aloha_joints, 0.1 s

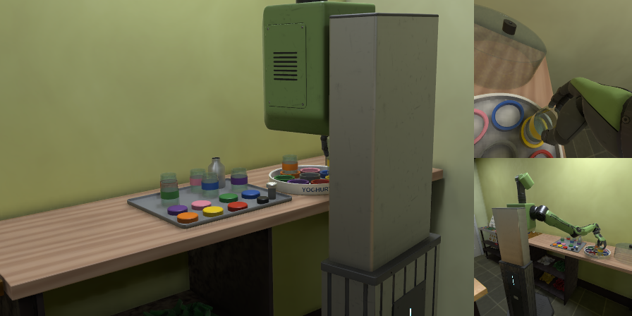R joints 35 47 52 -103 98, 415 -654 117, 0 -1 -100, -66 -75 0, 44, tips 15 16 124, 24 75 125, 6 75 125, -10 43 56. Torso joints 796. Base. Camera -599 920 496, 67 -72 -21, -74 -68 -3
[0.610, 0.821, 0.900, -1.794, 1.709, 0.46, 0.015, 0.016, 0.124, 0.024, 0.075, 0.125, 0.006, 0.075, 0.125, -0.010, 0.043, 0.056, 0.796, 0.000, 0.000, 0.000]

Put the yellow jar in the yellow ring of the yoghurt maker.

[0.610, 0.818, 0.895, -1.792, 1.714, 0.30, 0.017, 0.038, 0.120, 0.023, 0.064, 0.123, 0.006, 0.064, 0.122, -0.010, 0.043, 0.056, 0.796, 0.000, 0.000, 0.000]
